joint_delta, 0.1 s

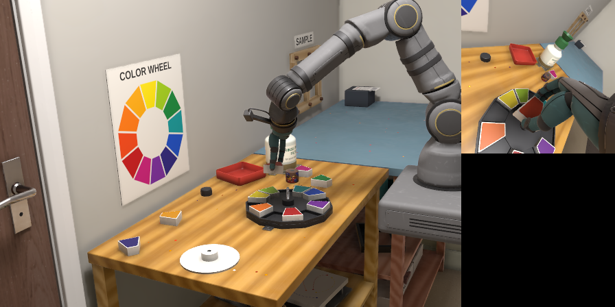R joints -11 22 29 105 -45 70 138, 441 164 128, 11 15 -98, 27 -96 -12, 43, tips 13 9 105, 18 64 106, 4 65 105. Torso joints 532. Base. Camera -123 1344 552, 48 -83 -29, -87 -49 -6

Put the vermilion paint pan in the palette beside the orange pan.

R406612497410531571675485t501520497i500487498m500492499 B500500500
